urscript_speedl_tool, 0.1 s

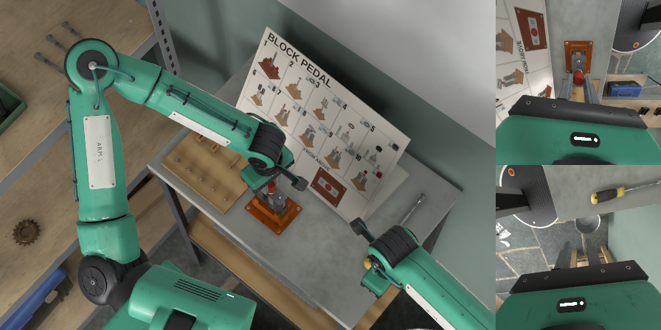R 163 1653 453, -1 100 0, 65 1 76, 29. L -68 1699 693, 0 100 1, -77 1 -63, 22. Base. Camera 1857, -6 91 40, 100 7 0

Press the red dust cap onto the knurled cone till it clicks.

speedl(in_tool([0.000, 0.000, 0.000, 0.00, 0.00, 0.00]), a=5) # right
rq_move(188) # right
speedl(in_tool([0.000, -0.003, 0.013, 0.00, 0.00, 0.00]), a=5) # left
rq_move(254) # left
set_base([0.000, 0.000, 0.00])
